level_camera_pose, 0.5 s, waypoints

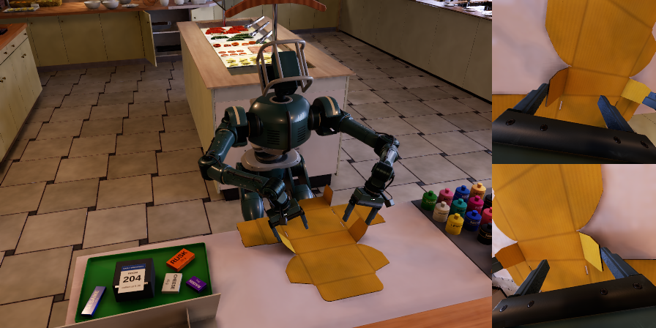R 148 946 1146, 33 94 7, -92 34 -21, 98. L 396 944 1208, -34 94 -9, -90 -35 -24, 94. Base. Camera 1790, -1 50 87, 100 2 0
R537736536533594507408534479098 L599736552466594491410465476094 B500500500

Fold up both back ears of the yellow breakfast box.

R545737538539592510411540479068 L591736550460591490412459477068
